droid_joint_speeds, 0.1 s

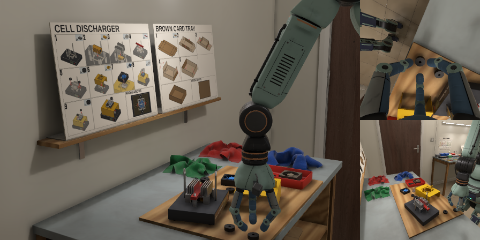R joints -19 20 126 -6 26 28, 343 130 51, -1 0 -100, 100 -7 -1, 35, tips 0 -25 147, 22 13 147, -22 13 147. Torso joints 262. Base. Camera -24 1043 495, 52 -83 -20, -85 -53 -1

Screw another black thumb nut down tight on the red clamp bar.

[-0.02, 0.14, 0.01, -0.04, -0.15, 0.06, 0.75, 0.000, 0.000, 0.000, 0.000, 0.000, 0.000, 0.000, 0.000, 0.000, 0.000, 0.000, 0.000, 0.00]
